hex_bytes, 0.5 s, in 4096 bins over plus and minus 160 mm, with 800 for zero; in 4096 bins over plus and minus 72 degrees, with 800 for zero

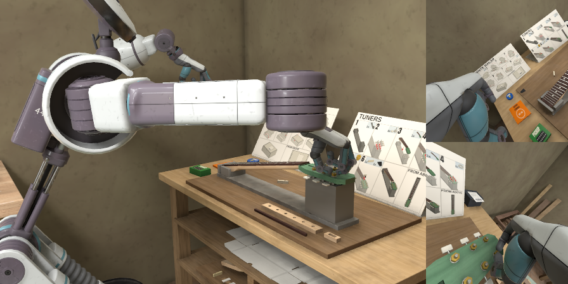R 337 396 1219, 7 100 -3, 86 -7 -51, 0, tips 24 44 133, 27 71 136, 9 56 79. L -82 216 1881, 0 100 0, -94 0 -35, 42, tips 22 -16 147, 21 -101 148, 9 -55 93. Base. Camera 566, -1 23 97, 100 4 0

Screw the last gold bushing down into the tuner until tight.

8208258027FF856387F7E7FE7B38087F983F811800800800800800800800800800A68800800800800800800800800800800800800
